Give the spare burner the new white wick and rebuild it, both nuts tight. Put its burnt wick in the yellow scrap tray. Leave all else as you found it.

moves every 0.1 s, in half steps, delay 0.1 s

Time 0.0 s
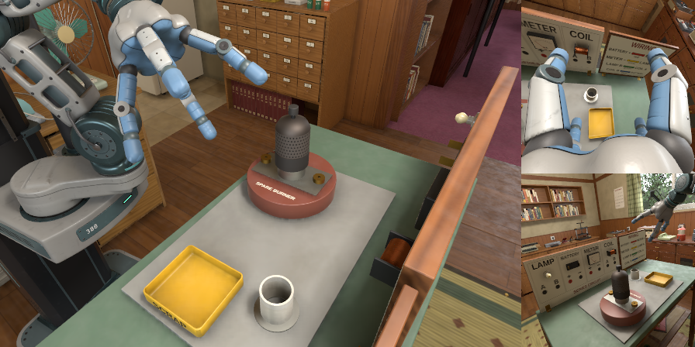C538 R477551347552560439415536462160t500407658i593500658m500593658r407500658e383533403

hold
R500496500
R500484500e500484500
R500468500e500466500
R500454500e500456500
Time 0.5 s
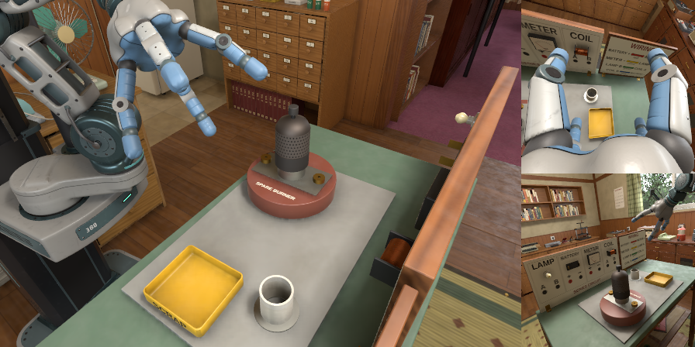C538 R478548347552560439415536462160t500407658i593500658m500593658r407500658e384532404

R500446500e505454502
R500450500e504456503
R500458500e500458500
R499462498e497460499
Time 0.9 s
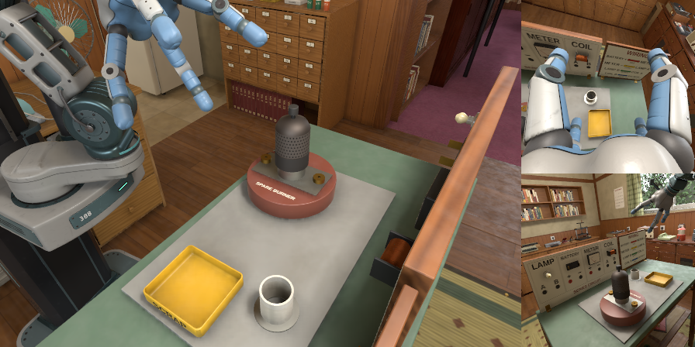C538 R478537347552560439415536462160t500407658i593500658m500593658r407500658e384522404

R499460498e498460501
R500458500e500458500
R500460500e499458498
R500470500e494462496
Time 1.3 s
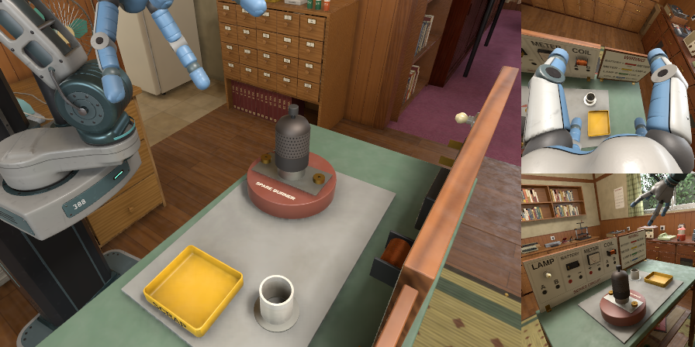C538 R478528347552560439415536462160t500407658i593500658m500593658r407500658e384513404

R500484500e495476498
hold
hold
hold
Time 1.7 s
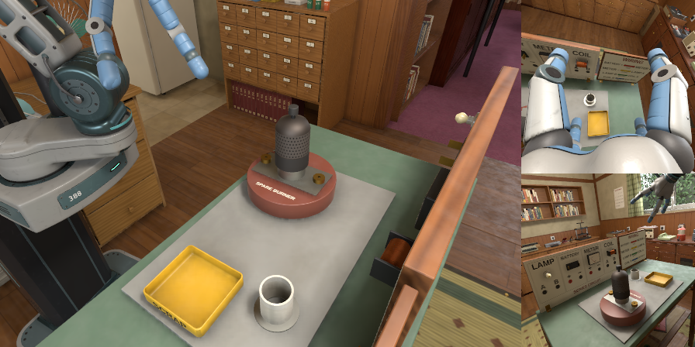C538 R477526347552560439415536462160t500407658i593500658m500593658r407500658e383508403

hold
R505508511502496504500t500503500i497500500m500497500r503500500
R514518524505492506500t500512500i488500500m500488500r512500500
R525530541507488510500t500512500
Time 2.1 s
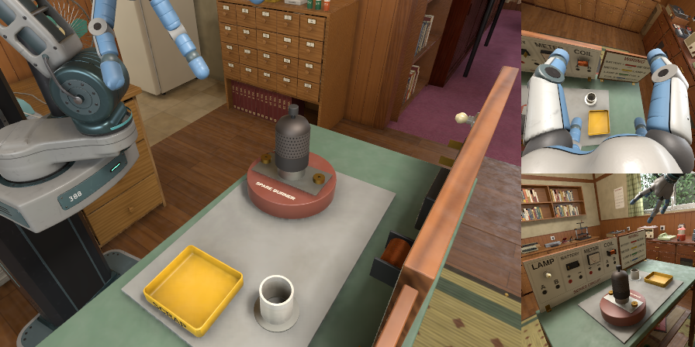C538 R478527349552561440415535461160t500409658i591500658m500591658r409500658e384508403

R533540557511482513500t500511499i489500499m500489499r511500499
R540548572512476514500t500511499i490500499m500490499r510500499
R546554578514474515500t500512500i489500500m500489500r511500500
R546556580514472515500t500506500i488500500m500488500r512500500
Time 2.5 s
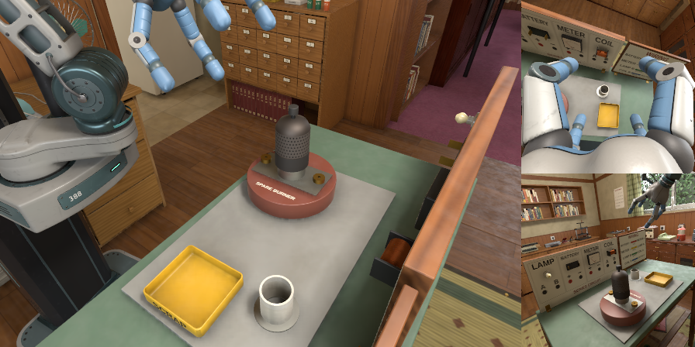C538 R486536362554570453418530452131t500426657i576500657m500576657r424500657e386506402

R546558580515470513500t500506500i495500500m500495500r505500500
R544558579514470511500t500504500i495500500m500495500r505500500
R544556579516470510500t500505500i493500500m500493500r506500500
R546556580516470510500t500514500i479500499m500479499r521500499
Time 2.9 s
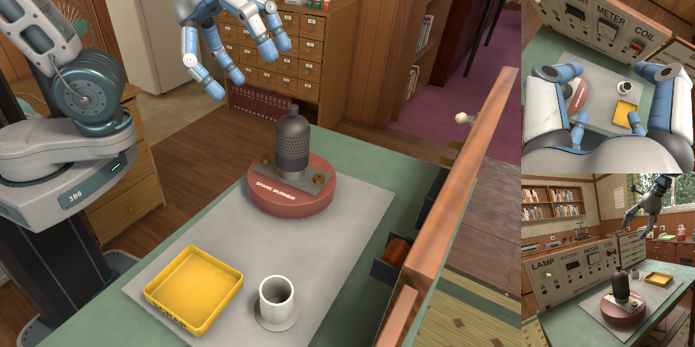C538 R496549380554579471427528438115t500434657i568500657m500568657r432500657e391504397

R546558580515468508500t500501500i499500500m500499500r501500500
R546558580516468505500t500496500i505500500m500505500
R546556580517468503500
R543552572515470499500
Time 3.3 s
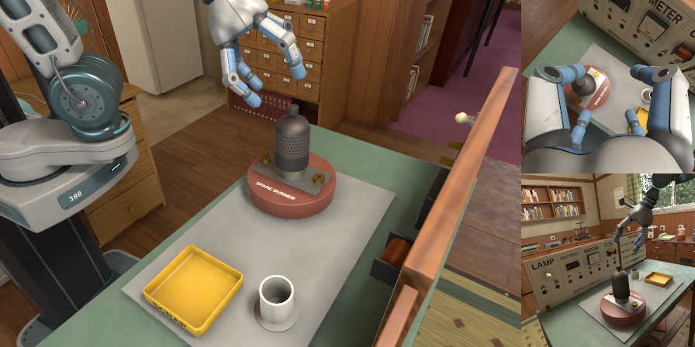C538 R506562398553584492440531426108t500436657i563500658m500563658r437500658e399501394

R537546564513474500500
R526532547511480499500
R519520529508486498500
R509508513
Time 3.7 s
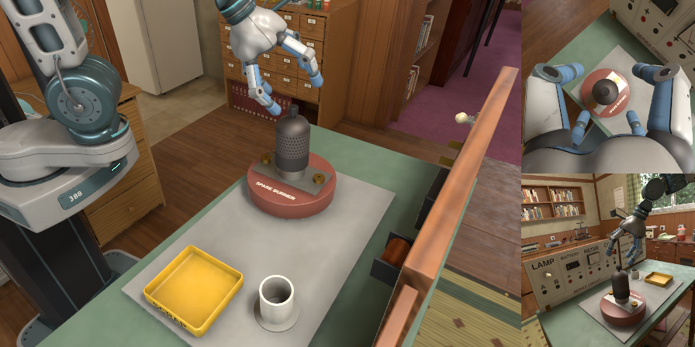C538 R513571411553585508453537420111t500434657i565500658m500565658r435500658e409499393

hold
hold
R501500497
hold
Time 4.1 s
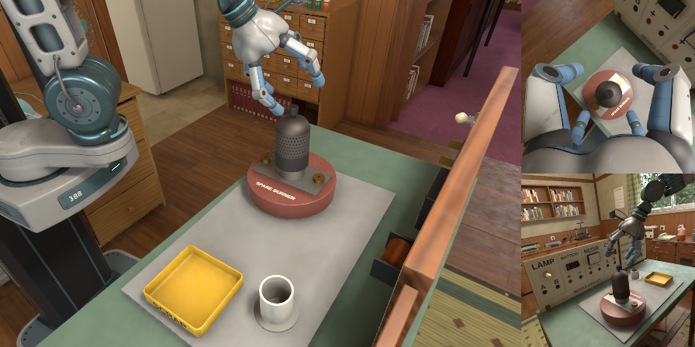C538 R513571412553584510454538420112t500434657i565500658m500565658r435500658e410499393

hold
hold
R502508499499500507500
R506522499497500513500
R509538500496500515500
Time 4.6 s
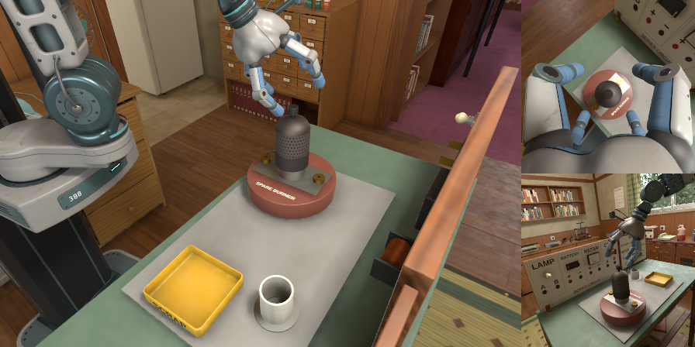C538 R513572412551585510454537419112t500434657i565500658m500565658r435500658e411498393

R504552500498500514500
R502560499
R501566497
R500566500
